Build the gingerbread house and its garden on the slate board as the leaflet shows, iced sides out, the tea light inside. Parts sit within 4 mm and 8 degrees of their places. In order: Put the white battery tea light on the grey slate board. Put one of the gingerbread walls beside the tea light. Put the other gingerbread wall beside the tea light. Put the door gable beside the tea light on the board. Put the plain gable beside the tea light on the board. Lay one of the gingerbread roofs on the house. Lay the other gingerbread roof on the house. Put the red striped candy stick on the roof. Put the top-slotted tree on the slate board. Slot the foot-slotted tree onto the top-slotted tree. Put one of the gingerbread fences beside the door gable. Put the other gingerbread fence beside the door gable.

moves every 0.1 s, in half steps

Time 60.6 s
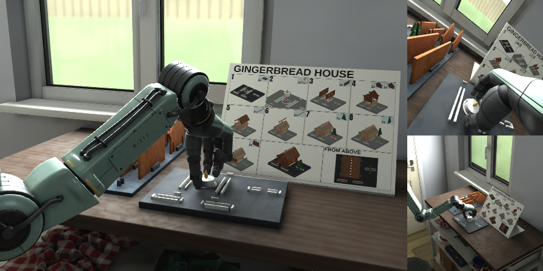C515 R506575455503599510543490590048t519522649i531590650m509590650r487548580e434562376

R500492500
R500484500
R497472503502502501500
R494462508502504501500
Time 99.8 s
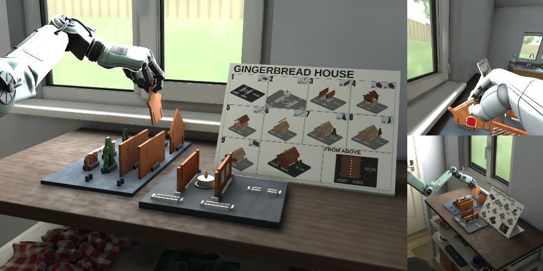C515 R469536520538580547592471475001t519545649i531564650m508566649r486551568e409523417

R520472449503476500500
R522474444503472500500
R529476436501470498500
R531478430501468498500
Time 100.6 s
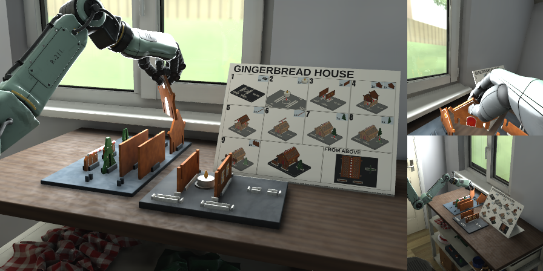C515 R481527491511580559593470523001t519545649i531564650m508566649r486551568e416540384

R531492433497464500500
R530494434497464500500
R532496435496466502500t503515495i499493497
R532500435495466503500
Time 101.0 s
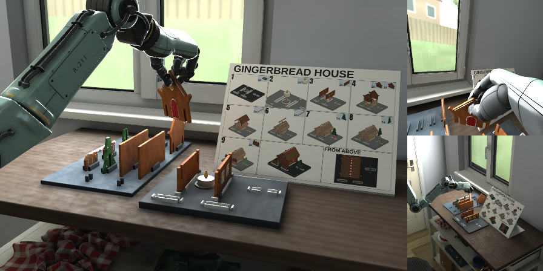C515 R487525476495581558583472548001t519545649i531564650m508566649r486551568e421541375

R532502438493464502500
R532504438493464502500
R532508438492464504500
R533510440491464505500
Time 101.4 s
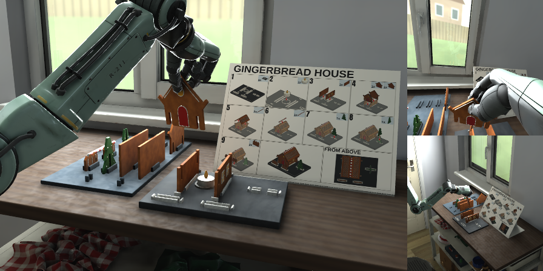C515 R493527462478584550567476570001t519545649i531564650m508566649r486551568e430540372

R532514441491464505500
R532518444491464505500
R533522447489464507500
R532526451489466507500
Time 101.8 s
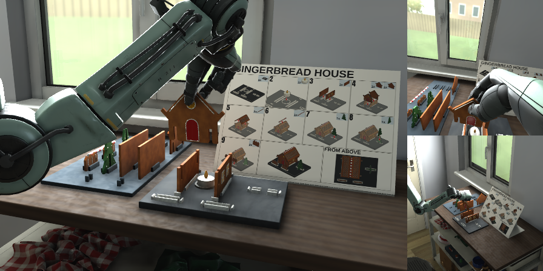C515 R500531449463586536546483587001t519545649i531564650m508566649r486551568e443536371

R528530459492472507500
R522530469493480505500
R514526480495488503500
R509518489496494502500
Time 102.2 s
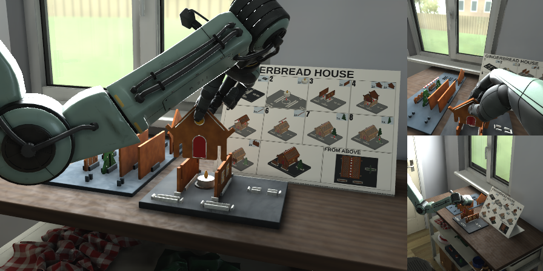C515 R504537442456585528534487593001t519545649i531564650m508566649r486551568e450532371

hold
R500500500
hold
hold
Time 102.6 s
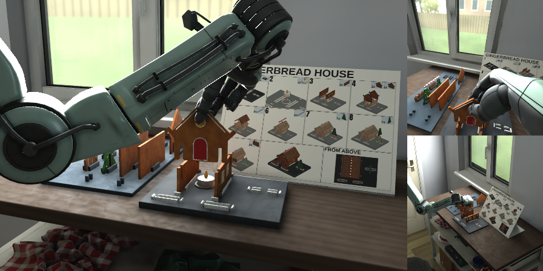C515 R504538442456586526533488594001t519545649i531564650m508566649r486551568e451532371

R500500500500502500500
R500502500500504500500
R498504499502508501500
R496506499502510501500
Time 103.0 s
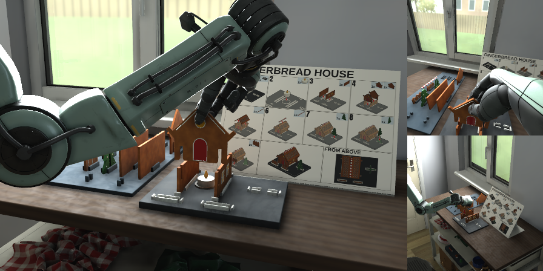C515 R504539442456585529537488592001t519545649i531564650m508566649r486551568e450532370

R496510499500508503500
R497514500500506500500
R500518500t504516495
R500520500500500500500
